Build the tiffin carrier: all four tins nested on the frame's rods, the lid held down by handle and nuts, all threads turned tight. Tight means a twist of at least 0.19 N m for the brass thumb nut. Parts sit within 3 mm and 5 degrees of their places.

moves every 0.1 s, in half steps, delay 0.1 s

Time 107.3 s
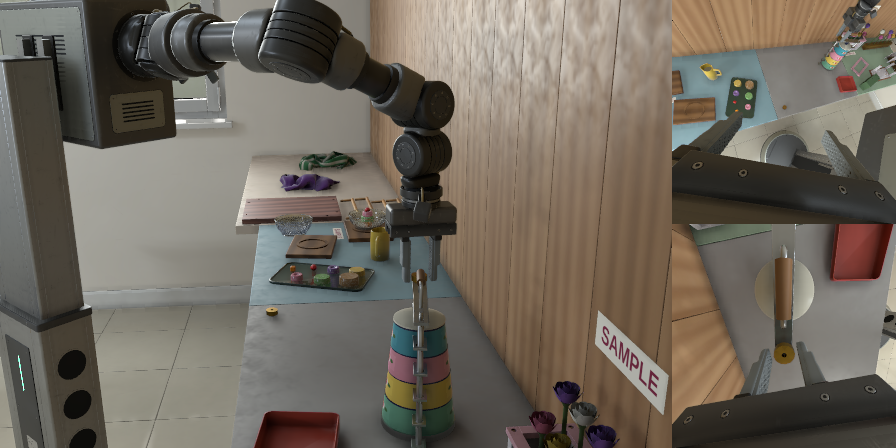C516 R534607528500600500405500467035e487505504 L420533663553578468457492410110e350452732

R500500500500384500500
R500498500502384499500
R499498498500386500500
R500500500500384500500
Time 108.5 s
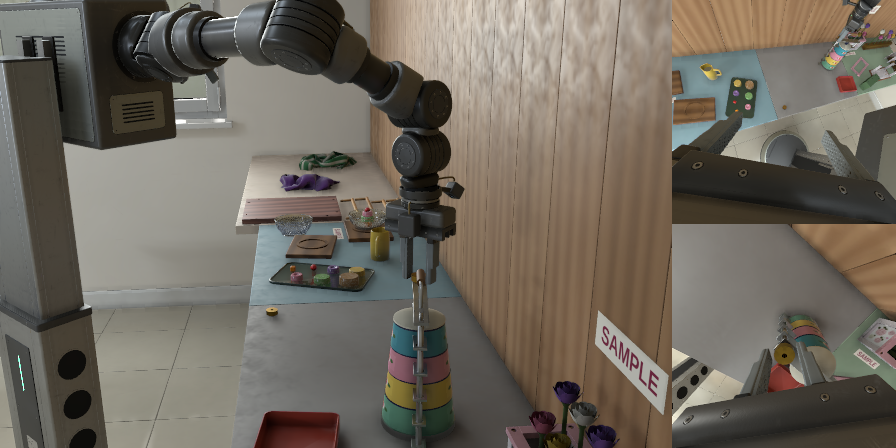C516 R534607528500600500590500457035e488503505 L420533663553578468457492410110e350452732

R498500501500384500500
R498500501500384500500
R500500500500392500500
R500500500500428500500e500502500
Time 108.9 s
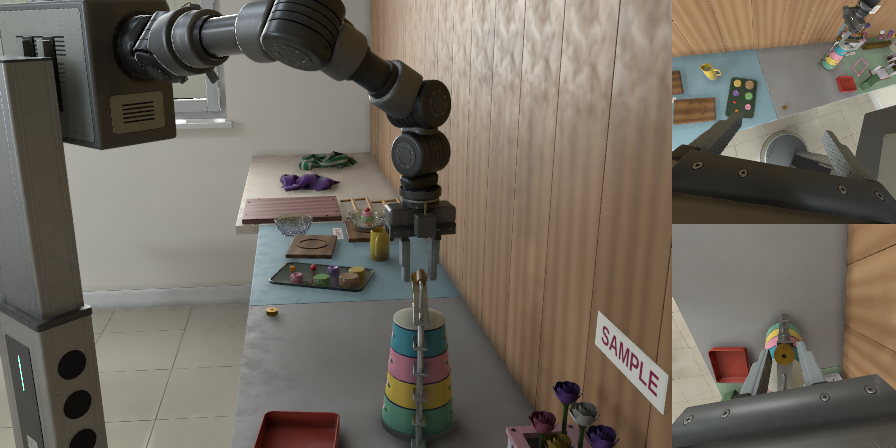C516 R534607528500600500595500532035e488501506 L420533663553578468457492410110e350452732

hold
R500500500
R499500498500500500465
hold
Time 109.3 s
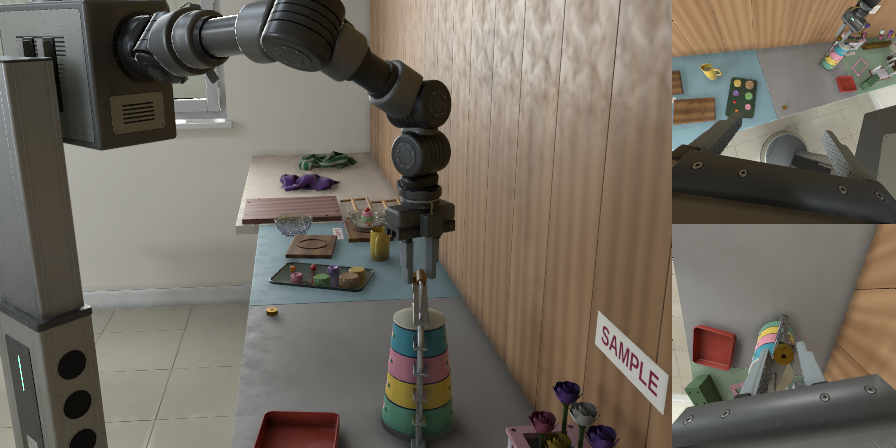C516 R534607528500600500589500545035e488501506 L420533663553578468457492410110e350452732

hold
hold
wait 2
R500498500500544500500
R500498500500588500500
